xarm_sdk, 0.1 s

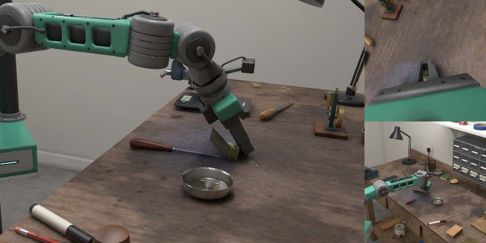R 552 549 24, 2 57 -82, 96 -23 -14, 17. Camera 1207 6 338, -82 48 -31, 49 87 6
arm.set_servo_cartesian([551.8, 549.1, 24.0, -170.3, -33.5, 71.0])
arm.set_gripper_position(130)

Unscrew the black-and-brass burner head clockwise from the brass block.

arm.set_servo_cartesian([548.0, 550.0, 23.9, -182.2, -34.0, 78.6])
arm.set_gripper_position(1)
